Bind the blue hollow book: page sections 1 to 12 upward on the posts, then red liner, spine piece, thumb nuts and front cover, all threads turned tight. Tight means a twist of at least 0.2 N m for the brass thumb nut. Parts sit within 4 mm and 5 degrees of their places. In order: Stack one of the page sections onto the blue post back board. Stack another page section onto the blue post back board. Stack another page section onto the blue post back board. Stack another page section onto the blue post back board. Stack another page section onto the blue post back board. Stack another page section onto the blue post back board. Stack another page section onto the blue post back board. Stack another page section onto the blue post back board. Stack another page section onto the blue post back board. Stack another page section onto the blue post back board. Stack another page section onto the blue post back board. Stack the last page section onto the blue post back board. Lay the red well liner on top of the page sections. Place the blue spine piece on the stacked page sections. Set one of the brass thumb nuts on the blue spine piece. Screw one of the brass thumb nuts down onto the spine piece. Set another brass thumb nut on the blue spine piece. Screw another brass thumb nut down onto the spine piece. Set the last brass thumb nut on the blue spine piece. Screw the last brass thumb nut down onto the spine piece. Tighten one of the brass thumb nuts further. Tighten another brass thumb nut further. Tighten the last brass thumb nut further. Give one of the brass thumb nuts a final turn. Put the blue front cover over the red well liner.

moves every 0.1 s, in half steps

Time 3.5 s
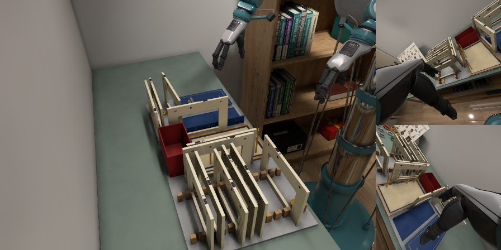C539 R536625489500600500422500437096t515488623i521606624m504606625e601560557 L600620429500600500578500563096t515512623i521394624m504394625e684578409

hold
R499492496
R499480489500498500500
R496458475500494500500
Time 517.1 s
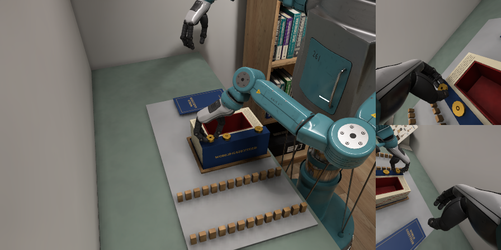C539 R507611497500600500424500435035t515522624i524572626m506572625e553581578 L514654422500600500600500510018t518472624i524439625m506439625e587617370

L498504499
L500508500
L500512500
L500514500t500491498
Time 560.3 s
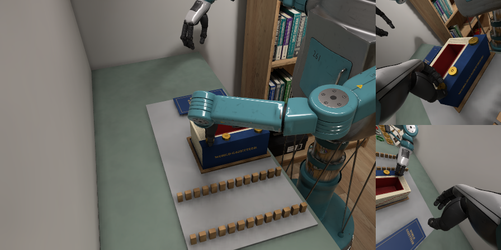C539 R507611497500600500424500435035t515522624i524572626m506572625e553581578 L515657422500600500495500400017t516469624i523437625m507437625e577601379

L499500502500494500500t499495498i500502499m500502499
L499500502500480500500t500501500i500499500m500499500
L498498501502464501500t500501500i499498500
L498500501502444501500t500501500i499498500m500498500
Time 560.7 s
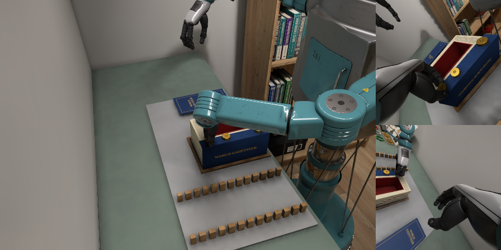C539 R507611497500600500424500435035t515522624i524572626m506572625e553581578 L514656422500600500515500401021t516471624i523435625m506435625e579602374

L500500500500430500500t500501500i500498500m500498500e537488440
L500500500500428500500t500506500i500494500m500494500
L500500500500428500500t500508500i500493501
L501500502502432501500t500506500i500495501m500496500
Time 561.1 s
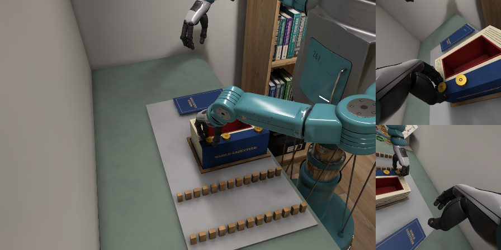C539 R507611497500600500424500435035t515522624i524572626m506572625e553581578 L514657422500600499562499422033t516478624i523429625m506430625e585598364

L502498501502436501500m500498500
L502500501502438501500t499500500
L500500500500436500500
L500500500501434498500
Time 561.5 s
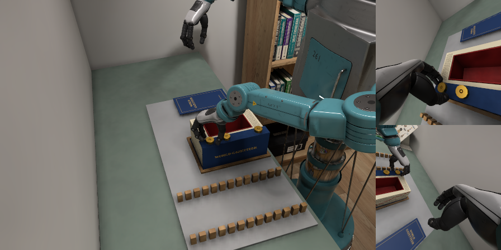C539 R507611497500600500424500435035t515522624i524572626m506572625e553581578 L515656422500600500591500458036t514479624i523428626m506429625e587594361

L498500501500428500500e487500515
L498500501500418500500
L500500500500408500500
L500500500500402500500e462512555
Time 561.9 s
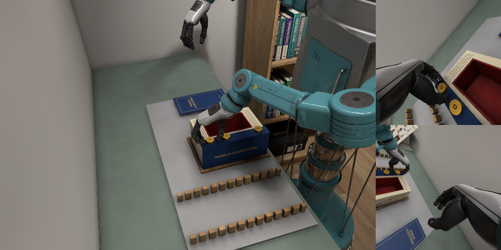C539 R507611497500600500424500435035t515522624i524572626m506572625e553581578 L514656422501600501600499509035t515479624i523428626m506429625e583596367

L498500499498400499500
L500500500498398499500
L502502501498402499500e460516582
L502502501498420499500
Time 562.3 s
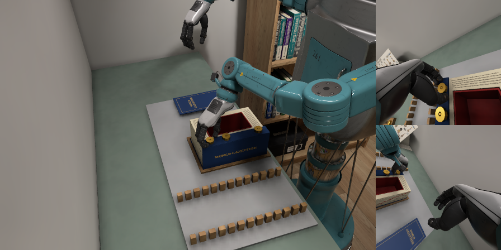C539 R507611497500600500424500435035t515522624i524572626m506572625e553581578 L514656422499600501563500578035t515479624i523428626m506429625e575599382

L502500501498442499500t501497500i500504500m500502501
L502502501499468498500t501491500i500510500m500508501
L500502500501488498500t500488500i500513500m500512500
L500500500500498500500t500489500i500507500m500508500
